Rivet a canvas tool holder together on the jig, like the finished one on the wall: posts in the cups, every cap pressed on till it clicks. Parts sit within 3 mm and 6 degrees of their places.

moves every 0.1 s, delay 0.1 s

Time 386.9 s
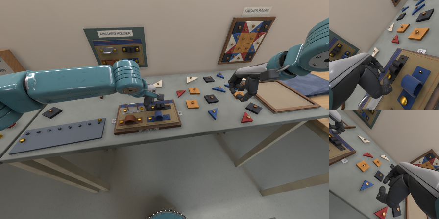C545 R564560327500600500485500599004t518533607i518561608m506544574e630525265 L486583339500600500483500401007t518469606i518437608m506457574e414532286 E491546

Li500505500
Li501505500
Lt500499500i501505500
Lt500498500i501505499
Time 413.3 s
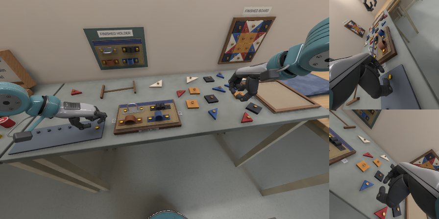C545 R564560327500600500485500599004t518533607i518561608m506544574e630525265 L432586315497599511416504446011t517472607i517434608m506457574e372547241 E491546

L498498501492479497500
L499498501495486498500
L499499500497493498500e500496500
hold
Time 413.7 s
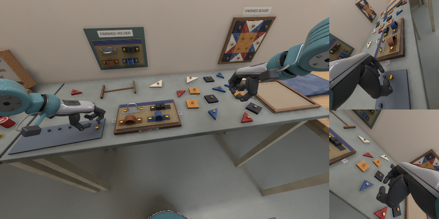C545 R564560327500600500485500599004t518533607i518561608m506544574e630525265 L432586315500600501433500425011t517472607i517434608m506457574e372546241 E491546

hold
hold
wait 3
L503507499
L505513499
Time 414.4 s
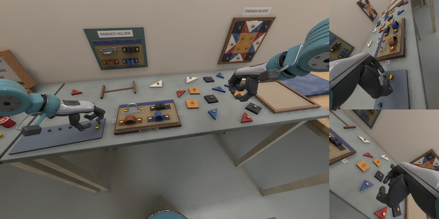C545 R564560327500600500485500599004t518533607i518561608m506544574e630525265 L431586315500600500434500425011t517472607i517434608m506457574e372545241 E491546

L504515499
L501513499
L500508500
L500503500
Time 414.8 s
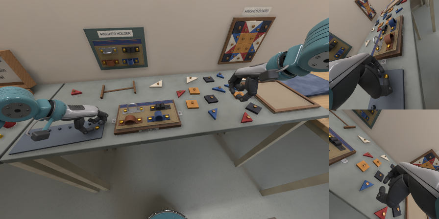C545 R564560327500600500485500599004t518533607i518561608m506544574e630525265 L433591315500600500434500425011t517472607i517434608m506457574e372547241 E491546

hold
Lt500497500i500503500
Lt501495500i501505500
hold
Li500505500
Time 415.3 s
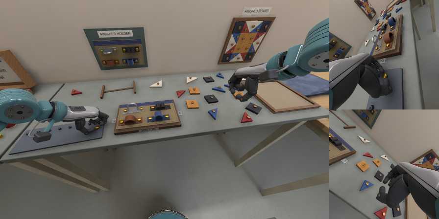C545 R564560327500600500485500599004t518533607i518561608m506544574e630525265 L433592315501600500434500425008t517469607i518436608m506457574e372547241 E491546

Li500505500
Lt500499500i500505500
Lt500502499i500501499
Lt500499498i501502498m500500498
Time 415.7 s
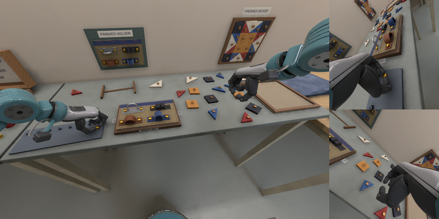C545 R564560327500600500485500599004t518533607i518561608m506544574e630525265 L433592315501600500434500425003t518467607i518441608m506457574e372547241 E491546

Lt500496497i501503497m500500497
Lm500500497
Lt500495498i500505498m500500497
Lm500500497
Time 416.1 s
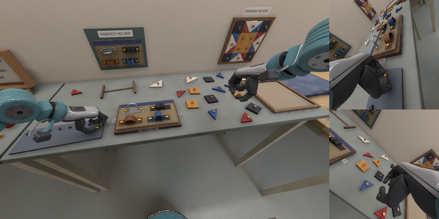C545 R564560327500600500485500599004t518533607i518561608m506544574e630525265 L433592315500600500434500425003t518467606i519441607m506457571e372548241 E491546

Lm500500497
Lm500500497
Lm500500497
L500499500
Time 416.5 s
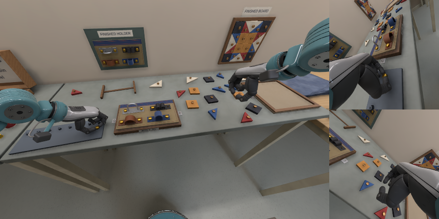C545 R564560327500600500485500599004t518533607i518561608m506544574e630525265 L433592315500600500434500425003t518467606i518441607m506457568e372547241 E491546

L500489500m500500497
L502477501
L511464505500499500500
L521458508500497500500m500499498
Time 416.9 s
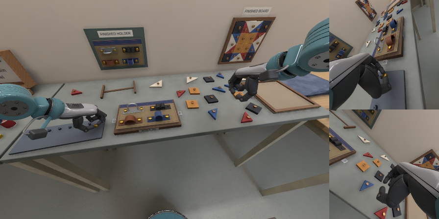C545 R564560327500600500485500599004t518533607i518561608m506544574e630525265 L433587315500600500434500425003t518466606i518441607m506457565e372546242 E491546

L535466513500493501500e515488536
L545478517500488501500
L551490519500487500500
L553497520500487499500
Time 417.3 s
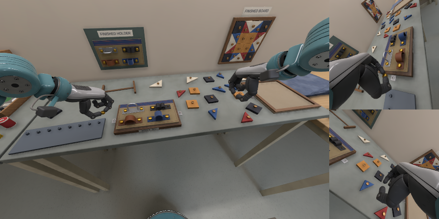C545 R564560327500600500485500599004t518533607i518561608m506544574e630525265 L447573320499600500442500419003t518466606i518441607m506456563e378542256 E491546

L553500519500488500500
L554500519501488500500
L554500520501488500500e547494537
L553500520501488499500e550492533
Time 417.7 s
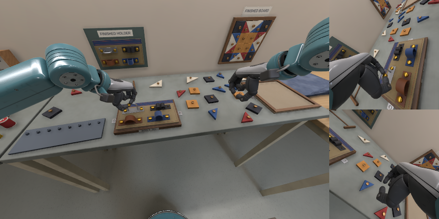C545 R564560327500600500485500599004t518533607i518561608m506544574e630525265 L469572328500600500458499409003t518466606i518441607m506456563e395541275 E491546

L553500519501488500500
L552502519500488500500
L549509518500488500500
L542518515501490500500
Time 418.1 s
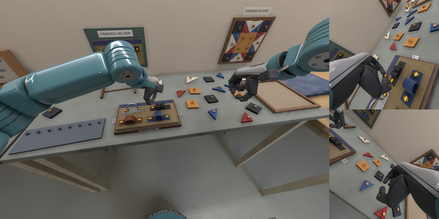C545 R564560327500600500485500599004t518533607i518561608m506544574e630525265 L492573337500600499475499403003t518466606i518441607m506456563e418538288 E491546

L526524510501494499500
L510523504
L501515501
hold
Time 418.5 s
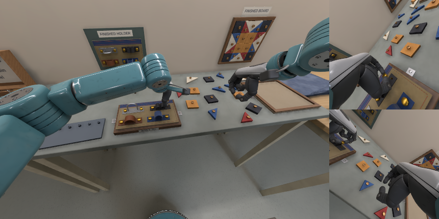C545 R564560327500600500485500599004t518533607i518561608m506544574e630525265 L504581341500600500484500401003t518466606i518441607m506456563e431542291 E491546

L500501500
hold
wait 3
L501504499
L502508498
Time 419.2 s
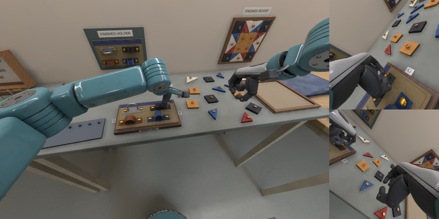C545 R564560327500600500485500599004t518533607i518561608m506544574e630525265 L504583341500600500484500401003t518466606i518441607m506456563e431543291 E491546

L502509499e501501500
L501507500t501497498i501504498
L501504500t500499500i500501500
Lt500501500i500499500
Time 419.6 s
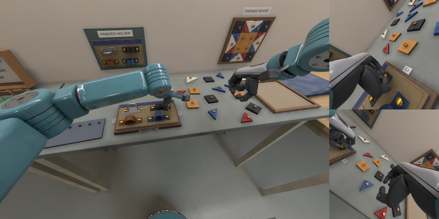C545 R564560327500600500485500599004t518533607i518561608m506544574e630525265 L505586341500600500484500401003t518466606i518441607m506456563e431544291 E491546

Lt500502500
Lt500503501i500498500
Li500497500
Lt500502500m500500501
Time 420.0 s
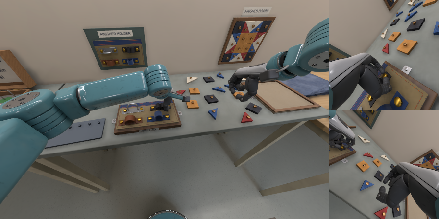C545 R564560327500600500485500599004t518533607i518561608m506544574e630525265 L505586341500600500484500401006t518468606i518440608m506456563e432544291 E491546

Lt500500499m500501505
Lm500501506
L499496500m500500507
L499492501i500499500m500500506
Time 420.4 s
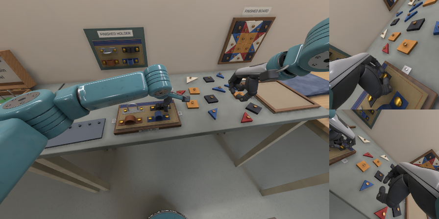C545 R564560327500600500485500599004t518533607i518561608m506544574e630525265 L505586341500600500484500401008t518470606i518437608m506457567e432544291 E491546

L498490501m500500505
L497492501
L497496500m500500502
hold
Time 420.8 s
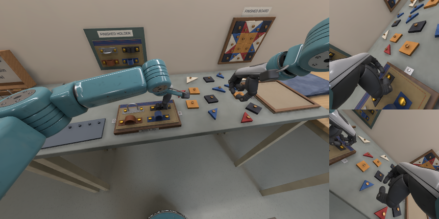C545 R564560327500600500485500599004t518533607i518561608m506544574e630525265 L504583341500600500484500401008t518469606i518436608m506457573e431543291 E491546

hold
L500500500t500498500i500503500
Lt500495500i500505500
hold
Li500505500
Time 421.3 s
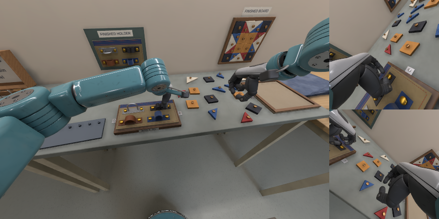C545 R564560327500600500485500599004t518533607i518561608m506544574e630525265 L503583341500600500484500401005t518468606i518439608m506457574e431543291 E491546

Li501505500
Li501505500
Lt500499501i501505500
Lt499498501i500505500
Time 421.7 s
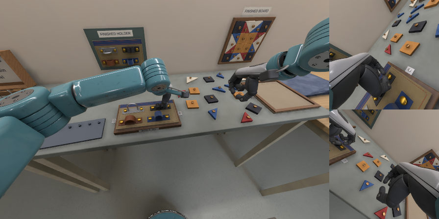C545 R564560327500600500485500599004t518533607i518561608m506544574e630525265 L503583341500600500484500401000t518464606i519444608m506457574e431543291 E491546

Lt500497500
Lt500496500
Lt500495500
hold
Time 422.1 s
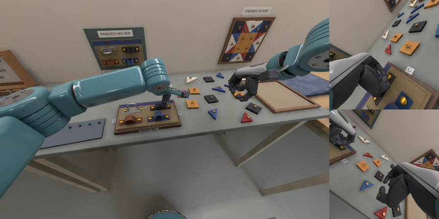C545 R564560327500600500485500599004t518533607i518561608m506544574e630525265 L503583341500600500484500401000t518462607i519449608m506457574e431543291 E491546

Lt500499499i500502499
Lt501498498i501503498m500500498
Lm500500497
Lm500500497
L502504500t500498499m500500497
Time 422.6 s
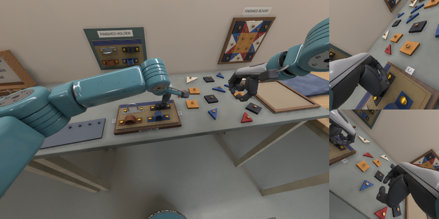C545 R564560327500600500485500599004t518533607i518561608m506544574e630525265 L503583341500600500484500401000t518460607i520449608m506457572e431543291 E491546

L503509499m500500497
L503512499
L501511500
L500515499t502490494i502510494
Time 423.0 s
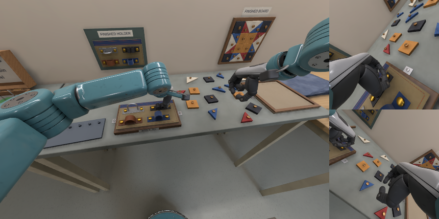C545 R564560327500600500485500599004t518533607i518561608m506544574e630525265 L504585342501600501484501401000t517460606i520449607m507457569e431544291 E491546

L500518499t503481488i503517488m500500499
Lt504477484i504520484m500500497
L499517500i505520485
Lt504477485m500500497
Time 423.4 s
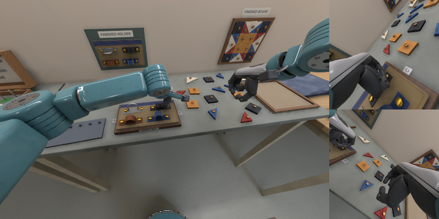C545 R564560328500600500485500599004t518533607i518561608m506544574e630525266 L505586342501600502484502401000t517460604i520449605m507456567e431545291 E491546

Lm500499498
L499515499m500499498
L499506499m500499498
L498496499t504478486i504520486
L491484495499499501500t503487493i503511492m500500502
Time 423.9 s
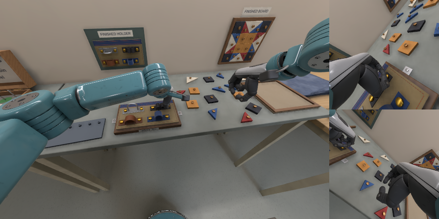C545 R564560327500600500485500599004t518533607i518561608m506544574e630525265 L504585341501600500484501401000t517459605i519449606m507455563e431545291 E491546

L481473490500498501500t501505499i499492499m500502504e483483498
L469475483500496500500t499520501i497478501m500501509e471484494
L459483479500495500500t499521501i497477501e461491490
L453487477500495500500m500500506e457495486
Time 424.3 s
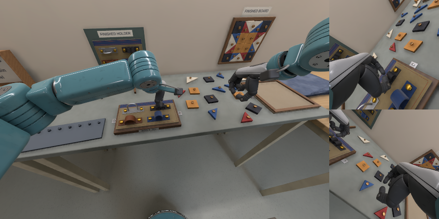C545 R564560327499600500485500599004t518533607i518561608m506544574e630525265 L495576336500600500488501401007t517469606i518437607m507457569e424540290 E491546

L452487476499494501500t499507500m500500503
L453487475499494501500t500503500
L454487475499495500500
L453488476499495500500
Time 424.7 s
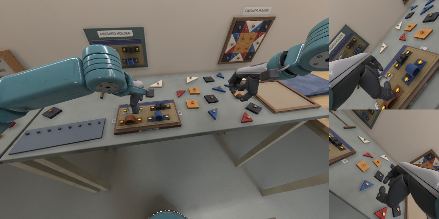C545 R564560327499600500485500599004t518533607i518561608m506544574e630525265 L475570325500600501496501400024t516480606i516426607m507457574e406538283 E491546

L453488476499494500500e462493471
L453488475499494501500e463492468
L453487475500494501500e464493464
L453487476499494500500
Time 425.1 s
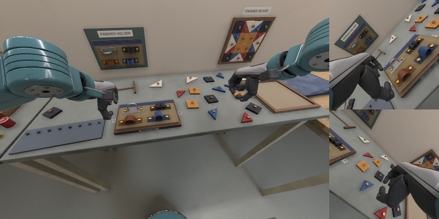C545 R564560327499600500485500599004t518533607i518561608m506544574e630525265 L455565315500600501504501400024t516481606i516426607m507457574e390536271 E491546

L453487476499495500500
L454488476499495500500
L457489477500495501500
L466491482500496501500
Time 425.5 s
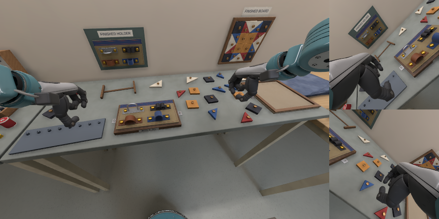C545 R564560327499600500485500599004t518533607i518561608m506544574e630525265 L435560305501600501512500401024t516481606i516426607m507457574e376534252 E491546

L477493488499497500500
L489497495499498500500
hold
hold
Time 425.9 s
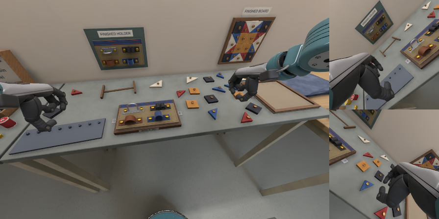C545 R564560327500600500485500599004t518533607i518561608m506544574e630525265 L427558300500600500516500401024t516481606i516426607m507457574e371534240 E491546

L500500500
hold
hold
hold
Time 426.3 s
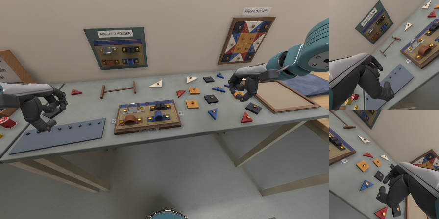C545 R564560327500600500485500599004t518533607i518561608m506544574e630525265 L427558300500600500516500401024t516481606i516426607m507457574e371534241 E491546

hold
hold
hold
hold
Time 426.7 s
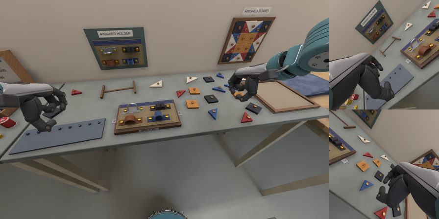C545 R564560327500600500485500599004t518533607i518561608m506544574e630525265 L427558300500600500516500401024t516481606i516426607m507457574e371534241 E491546

done
